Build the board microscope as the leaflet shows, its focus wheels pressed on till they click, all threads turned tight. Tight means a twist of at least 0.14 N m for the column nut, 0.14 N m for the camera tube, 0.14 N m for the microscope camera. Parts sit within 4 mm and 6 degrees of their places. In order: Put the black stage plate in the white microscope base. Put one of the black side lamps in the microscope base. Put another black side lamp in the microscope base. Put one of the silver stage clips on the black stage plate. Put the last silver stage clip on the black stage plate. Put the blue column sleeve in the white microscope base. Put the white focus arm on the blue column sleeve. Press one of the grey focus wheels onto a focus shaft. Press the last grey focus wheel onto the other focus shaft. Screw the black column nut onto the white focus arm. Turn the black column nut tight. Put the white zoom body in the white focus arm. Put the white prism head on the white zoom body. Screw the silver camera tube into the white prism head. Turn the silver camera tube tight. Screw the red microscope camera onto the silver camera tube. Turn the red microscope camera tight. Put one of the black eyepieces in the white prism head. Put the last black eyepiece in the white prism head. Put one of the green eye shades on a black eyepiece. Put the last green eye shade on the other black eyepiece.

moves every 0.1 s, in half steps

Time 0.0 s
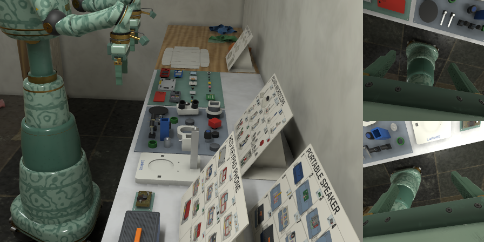C526 R453625584499600500498500400110e391584616 L453627690500600500498500400110e391585725

hold
L501500514
L502502535
L505504563
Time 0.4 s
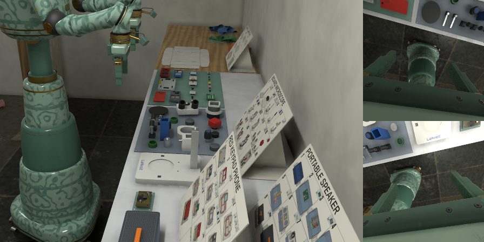C526 R453625584499600500498500400110e391584616 L453627695500600500497500400110e390585727

R499498502 L508506589
L511506607
L512506615
L511508620e495498576
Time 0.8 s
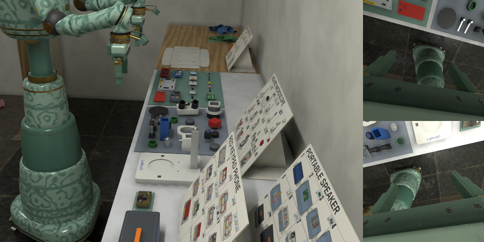C526 R453625584499600500498500400110e391584616 L456629718500600499497499400110e389587739

L511508620e498494578
L512508621
L512508621
L512508621
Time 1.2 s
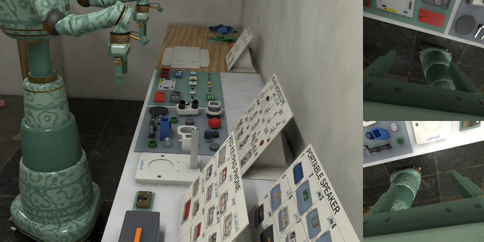C526 R453625584499600500498500400110e391584616 L458631745499600500497499400110e388585755

L511508620
L511510620
L511510620
L510510614
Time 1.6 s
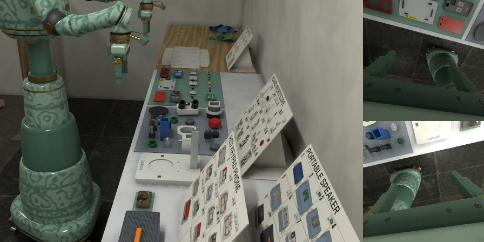C526 R453625584499600500498500400110e391584616 L461633768499600499497499400110e389579768

L511510607
L509512587
L507512565
L502508538
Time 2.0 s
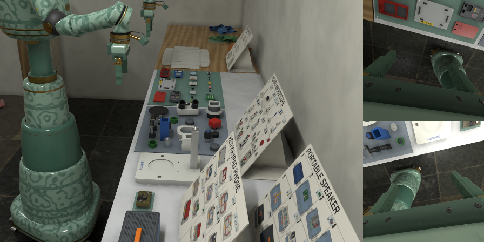C526 R453625584499600500498500400110e391584616 L463636788499600499498499400110e392574775

hold
hold
hold
hold
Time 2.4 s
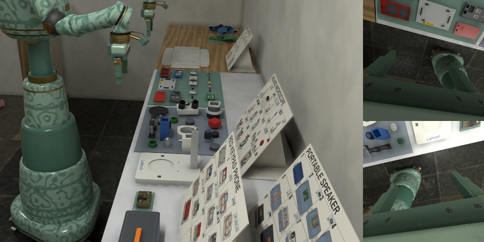C526 R453625584499600500498500400110e391584616 L463636789500600500498500400110e392573775

hold
L500502497
hold
hold
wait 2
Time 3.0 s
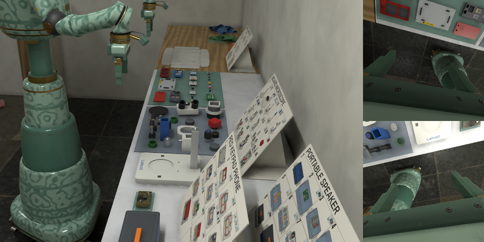C526 R453625584499600500498500400110e391584616 L463636788500600500498500400110e392574775

R500500500497498500500
R503500500493494502500
R506502499487490503500
R508504499482486503500
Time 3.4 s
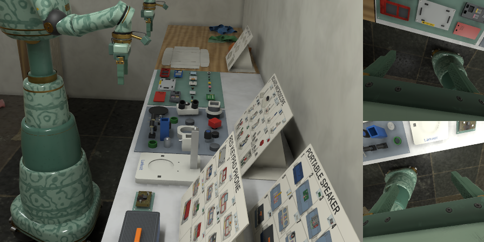C526 R454625584498600493503494400110e391584617 L463636788500600500498500400110e392574775

R510504500478480505500e497500500
R514502501472476506500e497502500
R518500500468472505500e497502503
R524498502465468505500e498502506
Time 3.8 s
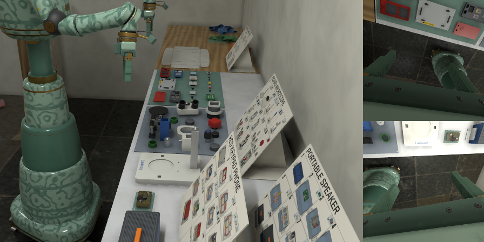C526 R458626584497596472523473406110e391584617 L463636788500600500498500400110e392574775

R531494507459464506500e498500509
R540488514453458503500e497502510
R548482524450452501500e494502511
R555478534449446500500e492502509
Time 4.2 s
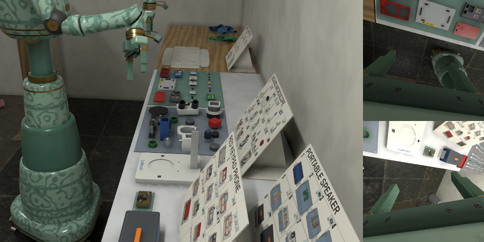C526 R467623588510580441551445434110e390585619 L463636788499600500498500400110e392574775

R562474551444440499500e492502509
R567470570441436496500
R571468594441430493500
R573466616438420494500
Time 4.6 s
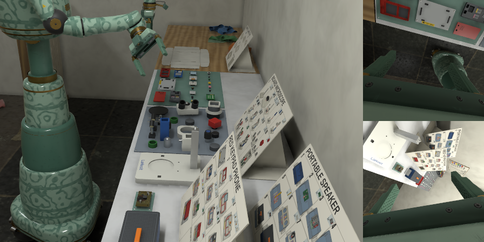C526 R482617605546549426568427494110e389585622 L463636788499600500498500400110e393573775

R572464623434412495500
R567464601434416498500e486508486
R559468566438424501500e486510476 L498498499
R553474546438430504500e485508467
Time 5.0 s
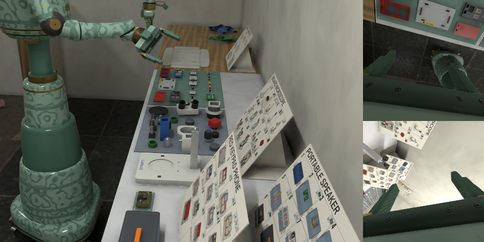C526 R497610624585518450550442564110e387586621 L463636788500600500498500400110e392574775

R544478541438434504500e488506464
R533488545435436504500e486506463
R521500550432436504500e488506461
R508514553432434507500e488504461
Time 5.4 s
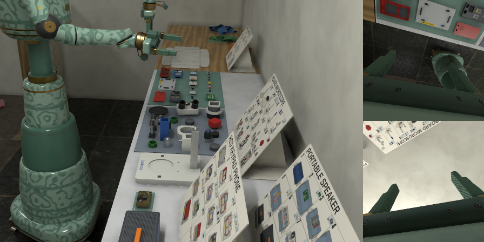C526 R503609635599507490511485598110e384587614 L463636788500600500498500400110e392574775

R494524555432434507500e488502461
R480534556431432506500e490500461
R469540560432430504500e493498464
R457534568438428501500e499496466
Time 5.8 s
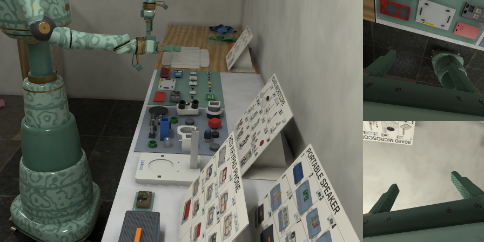C526 R499615647594515529468528590110e382587606 L463636788500600500498500400110e392573775

R448524579440426498500e505494468
R439516584441422493500e513490472
R427514580442422492500e517488475
R421516565444424493500e519486477
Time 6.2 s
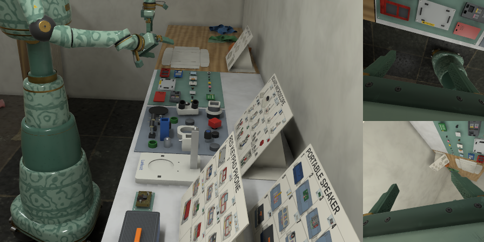C526 R484621666564537568429563532110e384586601 L463636788499600500498500400110e392574775

R419526542443426495500e520486478
R420532520443428495500e521486481
R423534497444434493500e519486480
R428534480445438494500e518486481
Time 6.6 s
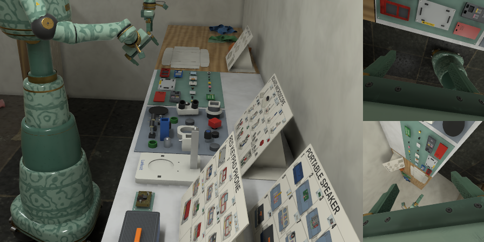C526 R467629669529565570433566467110e388583597 L463636788499600500498500400110e392574775

R437532464447442495500e518486484
R447528451448446497500e517486485
R456522443451450496500e516486487
R464518437453454498500e516488487
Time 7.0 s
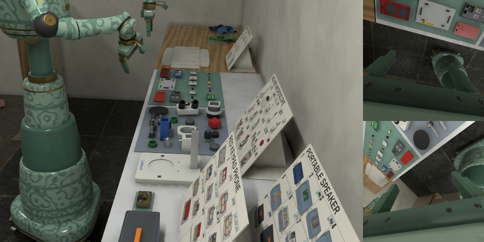C526 R455635659508587548457547423110e390581593 L463636788499600500498500400110e392573775

R472512436456458497500e514488489
R479506437458462497500e513490490
R485502439463468498500e510490490
R490498443466472498500e509492492
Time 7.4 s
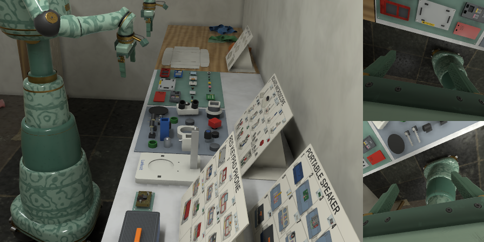C526 R451637645501598521481521404110e392579591 L463636788500600500498500400110e392574775

R495494449471476497500e508492494
R497494456476480498500e507494495
R499492466480484499500e507494498
R500492474484488500500e507496498
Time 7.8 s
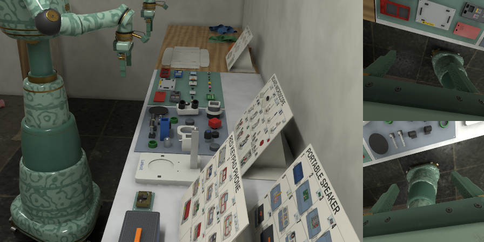C526 R450636637500600506494506400110e394577589 L463636788500600500498500400110e392573775

R501494480487492500500e504498498
R499498489
hold
hold
hold
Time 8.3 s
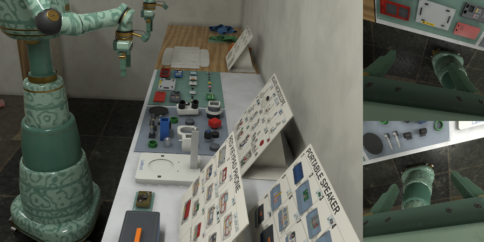C526 R450635634500600500498500400110e394577589 L463636788500600500498500400110e392574775

B502500502
B507499509
B513499517
B518499524
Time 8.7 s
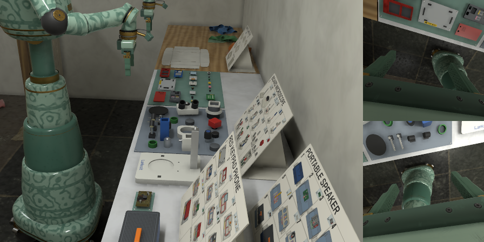C526 R455635637500600500501500400110e399577590 L462636792500600500501500400110e393574776

B521498528
B521498527
B518499523
B513499517
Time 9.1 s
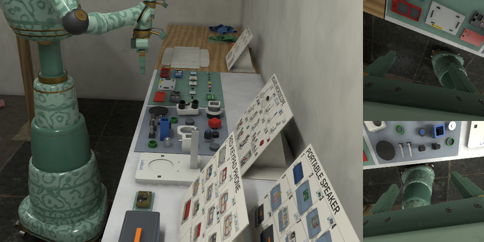C526 R467636645500600500509500400110e415577593 L462636799499600500509500400110e393574778

B506499508
hold
hold
hold
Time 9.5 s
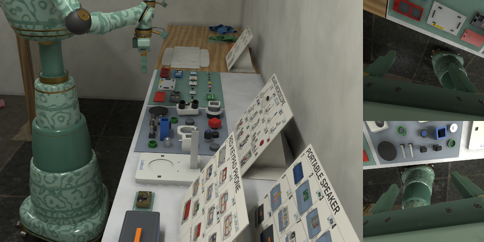C526 R467635645500600500509500400110e417577594 L462636800500600500510500400110e393574779

hold
hold
R500498500e501506498 L500498500e499508502
Re503512497 Le497514503
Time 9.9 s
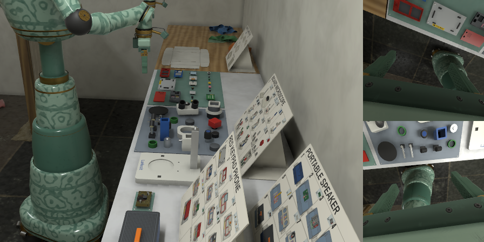C526 R468635646500600500509500400110e417577594 L462636800500600500509500400110e393574779

hold
Re504512495 Le497514503
Re507514495 Le497520503
Re507518495 Le497522503
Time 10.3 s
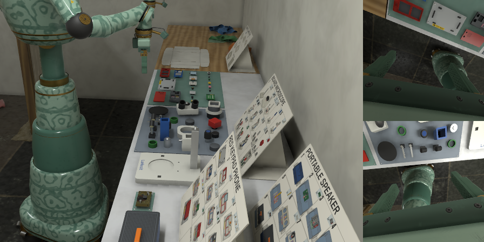C526 R468635646500600500509500400110e418580593 L462636800500600500509500400110e393578779

Re507516495 Le499520504
Re507518495 Le499522504
Re508520496 Le499526504
Re509522495 Le499528504
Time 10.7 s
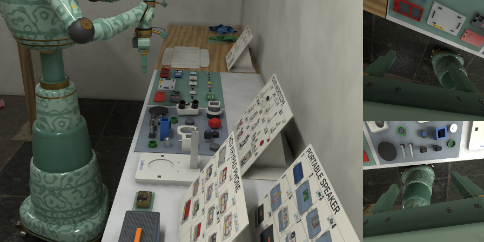C526 R468635646500600500509500400110e420584592 L462636800500600500509500400110e393583780

Re511522493 L498498499e501528506
R498498499e512522494 Le501530506
Re513524493 Le502530507
Re516524493 Le505532507
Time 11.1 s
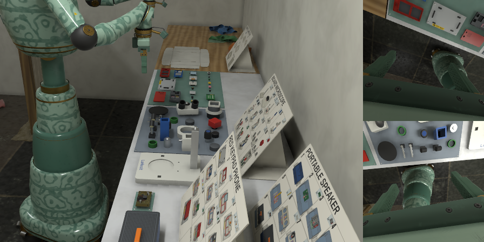C526 R468635645500600500509500400110e422589590 L462636800500600500509500400110e393589782

Re519522492 Le505532507
Re519522492 Le505532509
Re522520492 Le505532509
Re523520491 Le506530512
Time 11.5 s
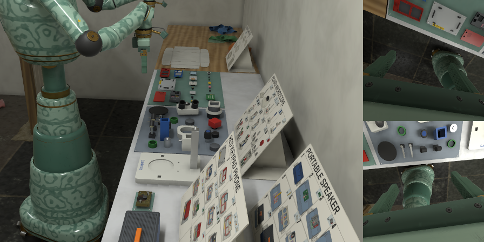C526 R468635645500600500509500400110e426594588 L462636800500600500509500400110e393596783

Re523518491 L500498500e506528515
Re523516491 Le505526517
Re524512489 Le505524519
Re526512490 Le504522521
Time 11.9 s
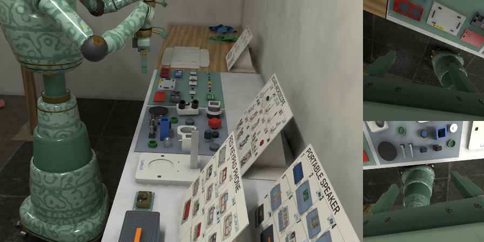C526 R468635646500600500510500400110e431598586 L462636800500600500509500400110e394602787

Re526510490 Le503518525
Re526510490 Le502514530
Re526508490 L500498500e499510533
Re526508490 Le499508533
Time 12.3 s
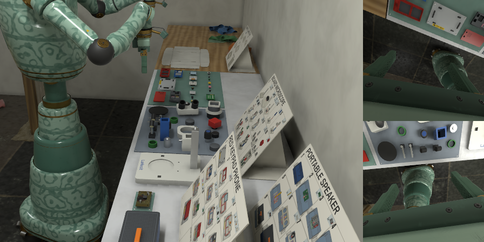C526 R468635646500600500510500400110e436600583 L462636800500600500509500400110e395606793

Re525508492 Le500506531
Re523506493 Le499504530
Re523506493 Le500504528
Re523506493 Le500506526
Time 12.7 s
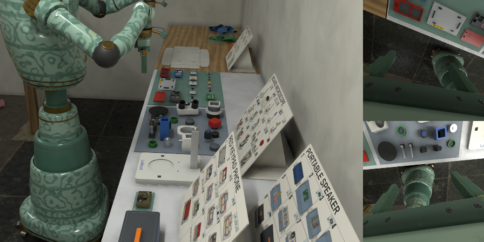C526 R468635646500600500510500400110e441602582 L462636800499600500509500400110e395607800

Re523504493 Le501506524
Re522504495 Le501504524
R497500500e522504495 Le502504523
Re522504495 L498500499e502504520
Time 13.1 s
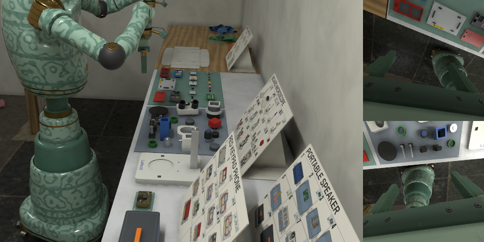C526 R468635646500600500510500400110e446603580 L462636800499600500509500400110e395608805

Re519504495 Le502506520
Re518504497 Le502506517
Re518504497 Le503506515
Re518504497 Le504506514
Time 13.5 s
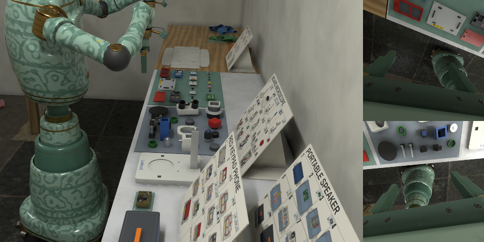C526 R468635646501600500510500400110e450604579 L462636800499600500509500400110e396609809

Re517506498 Le504508514
Re517506498 Le504508511
R498500499e514506499 Le504508511
Re514504499 Le504508508
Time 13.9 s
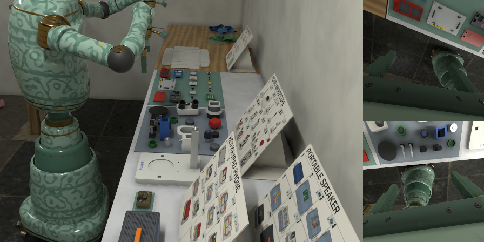C526 R468635646500600500510500400110e454605579 L462636800499600500510500400110e397610811

Re511502499 Le502508507
R500502500e508502499 L498502499e502506504
Re507504501 Le502506504
Re507504501 Le502506504
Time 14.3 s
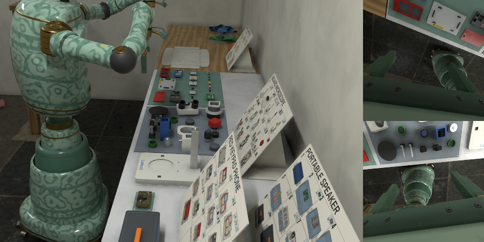C526 R468635646500600500510500400110e456605579 L462636800499600500509500400110e398612812

Re507502501 Le502506504
hold
Re504502501 Le502504501
R498500499500502500500
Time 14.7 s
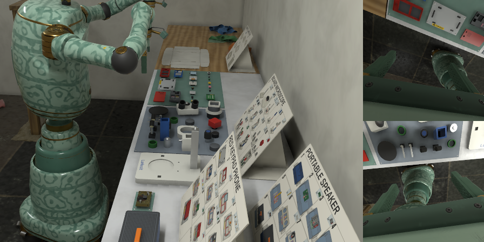C526 R468635646500600500510500400110e457606578 L462636800499600500510500400110e398612813

Re504504501 L500502500e502506501
R500500500
hold
hold
